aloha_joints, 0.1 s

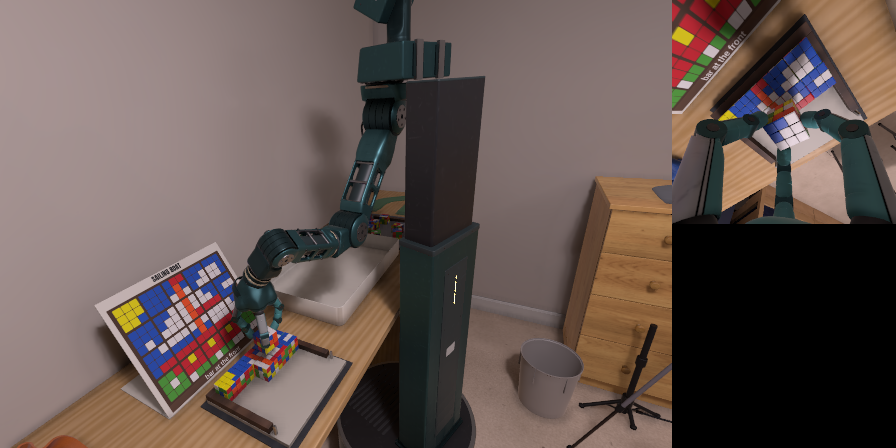R joints -102 32 78 -35 -90 -123, 35 499 912, 1 -2 -100, -78 -63 1, 45, tips 0 -30 152, 26 15 152, -27 15 152. Torso joints 723. Base. Camera -584 768 1443, 71 -60 -38, -66 -75 -7
[-1.789, 0.563, 1.355, -0.617, -1.578, -2.154, 0.30, 0.000, -0.030, 0.152, 0.026, 0.015, 0.152, -0.027, 0.015, 0.152, 0.723, 0.000, 0.000, 0.000]

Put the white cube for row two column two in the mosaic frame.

[-1.836, 0.658, 1.140, -0.594, -1.418, -2.146, 0.20, 0.000, -0.017, 0.147, 0.012, 0.007, 0.146, -0.012, 0.005, 0.145, 0.723, 0.000, 0.000, 0.000]
